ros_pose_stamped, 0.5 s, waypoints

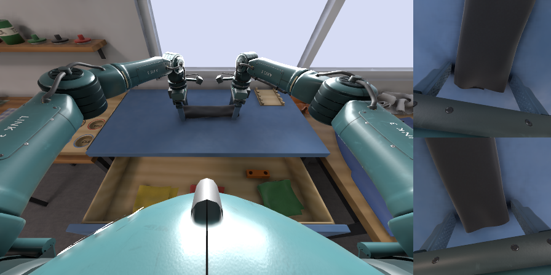R 624 -121 815, 1 9 -100, 100 0 1, 92. L 619 103 814, 0 -7 -100, -100 1 0, 98. Base. Head 0 49. Camera 107 0 1212, 66 0 -75, 0 -100 0
right_pose: {position: {x: 0.6243, y: -0.1207, z: 0.8152}, orientation: {x: -0.706, y: -0.707, z: -0.035, w: 0.028}}
right_gripper: {position: 0.0921}
left_pose: {position: {x: 0.6192, y: 0.1030, z: 0.8144}, orientation: {x: 0.705, y: -0.709, z: 0.025, w: 0.025}}
left_gripper: {position: 0.0980}
base: {forward: 0.0000, left: 0.0000, turn_left: 0.000}
head: {pan: 0.002, tilt: 0.851}

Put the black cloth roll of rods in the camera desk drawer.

right_pose: {position: {x: 0.6244, y: -0.1208, z: 0.8104}, orientation: {x: -0.706, y: -0.707, z: -0.035, w: 0.028}}
right_gripper: {position: 0.0790}
left_pose: {position: {x: 0.6191, y: 0.1029, z: 0.8097}, orientation: {x: 0.705, y: -0.709, z: 0.025, w: 0.025}}
left_gripper: {position: 0.0829}
base: {forward: -0.0001, left: 0.0000, turn_left: 0.000}
